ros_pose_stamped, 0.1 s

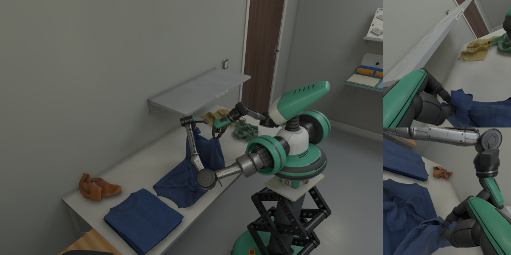R 389 210 278, 15 11 -98, 47 86 17, 0, tips 16 44 124, 17 60 126, 7 45 63, -10 43 56, -22 42 51. L 544 264 277, 20 -22 -96, -72 63 -29, 0, tips 15 -36 125, 17 -51 125, 6 -45 63, -10 -43 56, -22 -42 51. Base. Camera -568 1123 1170, 68 -51 -53, -62 -79 -2
right_pose: {position: {x: 0.3889, y: 0.2097, z: 0.2777}, orientation: {x: 0.251, y: 0.963, z: 0.073, w: 0.060}}
right_gripper: {position: 0.0000}
right_thumb: {thumb_x: 0.0160, thumb_y: 0.0436, thumb_z: 0.1242}
right_index: {index_x: 0.0166, index_y: 0.0601, index_z: 0.1255}
right_middle: {middle_x: 0.0067, middle_y: 0.0451, middle_z: 0.0629}
right_ring: {ring_x: -0.0101, ring_y: 0.0433, ring_z: 0.0557}
right_little: {little_x: -0.0218, little_y: 0.0418, little_z: 0.0509}
left_pose: {position: {x: 0.5442, y: 0.2639, z: 0.2774}, orientation: {x: -0.405, y: 0.902, z: -0.141, w: 0.049}}
left_gripper: {position: 0.0000}
left_thumb: {thumb_x: 0.0149, thumb_y: -0.0359, thumb_z: 0.1245}
left_index: {index_x: 0.0167, index_y: -0.0511, index_z: 0.1253}
left_middle: {middle_x: 0.0064, middle_y: -0.0449, middle_z: 0.0629}
left_ring: {ring_x: -0.0103, ring_y: -0.0431, ring_z: 0.0561}
left_little: {little_x: -0.0220, little_y: -0.0420, little_z: 0.0509}
base: {forward: 0.0000, left: 0.0000, turn_left: 0.000}

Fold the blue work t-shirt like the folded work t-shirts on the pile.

right_pose: {position: {x: 0.3877, y: 0.2175, z: 0.2859}, orientation: {x: 0.250, y: 0.963, z: 0.076, w: 0.059}}
right_gripper: {position: 0.0005}
right_thumb: {thumb_x: 0.0172, thumb_y: 0.0643, thumb_z: 0.1150}
right_index: {index_x: 0.0193, index_y: 0.0398, index_z: 0.1175}
right_middle: {middle_x: 0.0066, middle_y: 0.0452, middle_z: 0.0629}
right_ring: {ring_x: -0.0102, ring_y: 0.0430, ring_z: 0.0556}
right_little: {little_x: -0.0214, little_y: 0.0418, little_z: 0.0508}
left_pose: {position: {x: 0.5425, y: 0.2718, z: 0.2848}, orientation: {x: -0.405, y: 0.902, z: -0.140, w: 0.049}}
left_thumb: {thumb_x: 0.0168, thumb_y: -0.0579, thumb_z: 0.1163}
left_index: {index_x: 0.0202, index_y: -0.0300, index_z: 0.1154}
left_middle: {middle_x: 0.0064, middle_y: -0.0444, middle_z: 0.0632}
left_ring: {ring_x: -0.0107, ring_y: -0.0426, ring_z: 0.0557}
left_little: {little_x: -0.0216, little_y: -0.0418, little_z: 0.0511}
base: {forward: 0.0001, left: -0.0002, turn_left: 0.000}
